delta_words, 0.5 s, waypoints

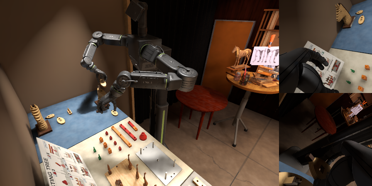R -335 539 1133, 9 98 -19, 91 0 42, 37, tips 13 14 104, 19 62 105, 5 65 106, -8 36 47, -18 35 43. L -172 459 607, 0 100 0, 99 0 15, 53, tips 12 -7 105, 20 -72 105, 5 -72 105, -8 -33 55, -18 -33 50. Base. Camera 789, -1 51 86, 100 2 0

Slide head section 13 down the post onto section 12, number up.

R left 33 down 21 tipnear 1 ccw 13 tipright 3 close 15t499509498i500498500m501493498r500500500l500500500 L right 0 close 1t500500500i500500500m500500500r500500500l500500499 B500500500
